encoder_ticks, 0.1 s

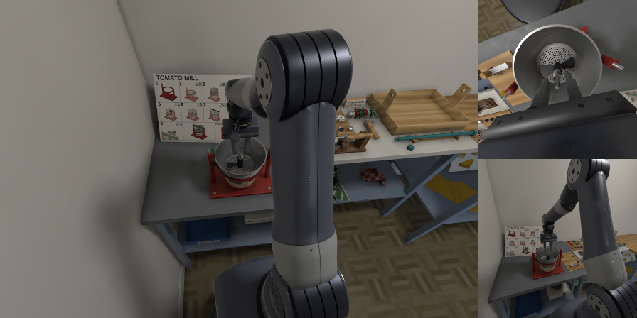R joints -3 36 86 0 59 9, 517 23 201, -1 0 -100, 10 99 0, 32. Torso joints 577. Base. Head -12 51. Camera 16 138 777, 62 -13 -78, -21 -98 0
2015,2453,3026,2046,2717,2150,32,577,0,0,2048,1909,2628

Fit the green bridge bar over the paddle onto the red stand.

2016,2427,2991,2046,2779,2161,44,577,0,0,2048,1911,2628
